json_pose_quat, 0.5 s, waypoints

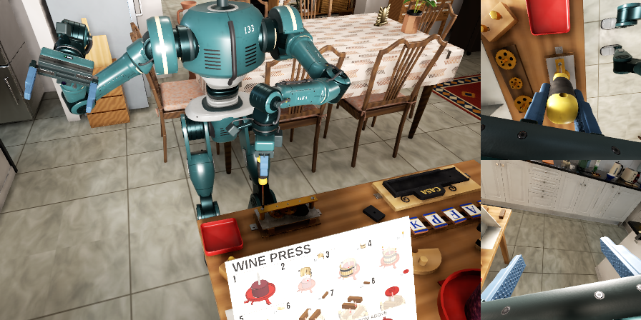R 401 -468 474, 90 -17 -41, 3 -90 43, 110. L 489 -8 242, 0 1 -100, -94 35 0, 33. Base. Camera 1154 -261 816, -76 21 -61, 28 96 -1
{"right": {"position": [0.401, -0.468, 0.474], "rotation": [0.182, 0.830, 0.128, 0.512], "gripper": 0.110}, "left": {"position": [0.489, -0.008, 0.242], "rotation": [0.005, -0.572, 0.820, 0.006], "gripper": 0.033}, "base": [0.000, 0.000, 0.000]}

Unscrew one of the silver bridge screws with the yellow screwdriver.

{"right": {"position": [0.402, -0.468, 0.474], "rotation": [0.182, 0.830, 0.128, 0.511]}, "left": {"position": [0.489, -0.009, 0.249], "rotation": [0.002, -0.234, 0.972, 0.008], "gripper": 0.000}}
